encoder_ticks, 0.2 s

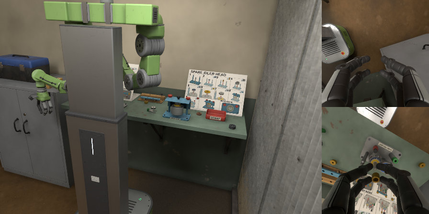R joints -51 2 56 68 102 163 38, 387 158 165, 13 5 -99, -46 89 -1, 6, tips 19 -12 145, 18 10 145, -18 17 146, -18 -16 146. L joints 80 -20 56 64 137 124 -54, 146 572 -12, 0 0 -100, 34 94 0, 24, tips 19 20 146, 18 -20 147, -18 -20 147, -18 19 147. Torso joints 731. Base. Camera -989 -559 626, 89 25 -37, 28 -96 4
1467,2065,2685,2817,3210,3908,2477,6,19,-12,145,18,10,145,-18,17,146,-18,-16,146,2960,1823,2684,2774,3605,3459,1439,24,19,20,146,18,-20,147,-18,-20,147,-18,19,147,731,0,0,2048

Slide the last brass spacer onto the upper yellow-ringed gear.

1469,2070,2657,2841,3225,3897,2489,0,19,-5,142,18,1,141,-18,1,140,-18,0,140,2961,1822,2684,2774,3605,3459,1438,23,18,20,147,18,-20,146,-18,-20,147,-18,20,147,731,0,0,2048
